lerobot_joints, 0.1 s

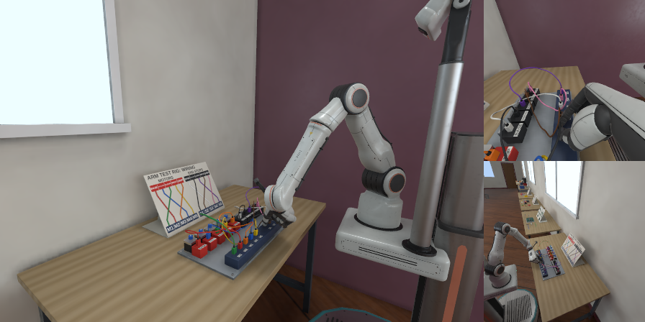R joints -49 28 121 156 -82 46, 477 156 79, 58 -19 -79, -30 -95 0, 0, tips 15 53 176, 25 78 178, 9 64 89, -15 61 79, -31 60 72. Torso joints 521. Base. Camera 69 1027 533, 52 -83 -19, -85 -53 2
{"j1.pos": -48.9, "j2.pos": 27.8, "j3.pos": 121.1, "j4.pos": 156.1, "j5.pos": -81.8, "j6.pos": 45.9, "grip.pos": 0, "thumb_x.pos": 14.9, "thumb_y.pos": 52.9, "thumb_z.pos": 175.9, "index_x.pos": 24.8, "index_y.pos": 78.3, "index_z.pos": 177.9, "middle_x.pos": 9.5, "middle_y.pos": 64.1, "middle_z.pos": 89.1, "ring_x.pos": -14.6, "ring_y.pos": 61.4, "ring_z.pos": 79.2, "little_x.pos": -31.3, "little_y.pos": 59.5, "little_z.pos": 72.1, "t1.pos": 520.5, "forward.pos": 0.0, "left.pos": 0.0, "turn_left.pos": 0.0}

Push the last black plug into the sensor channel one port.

{"j1.pos": -48.7, "j2.pos": 28.6, "j3.pos": 121.1, "j4.pos": 155.7, "j5.pos": -81.2, "j6.pos": 46.2, "grip.pos": 0, "thumb_x.pos": 27.2, "thumb_y.pos": 84.3, "thumb_z.pos": 163.8, "index_x.pos": 28.2, "index_y.pos": 49.8, "index_z.pos": 164.9, "middle_x.pos": 9.4, "middle_y.pos": 64.1, "middle_z.pos": 89.2, "ring_x.pos": -15.0, "ring_y.pos": 61.8, "ring_z.pos": 78.6, "little_x.pos": -30.6, "little_y.pos": 59.5, "little_z.pos": 72.1, "t1.pos": 520.2, "forward.pos": 0.0, "left.pos": -0.2, "turn_left.pos": 0.0}
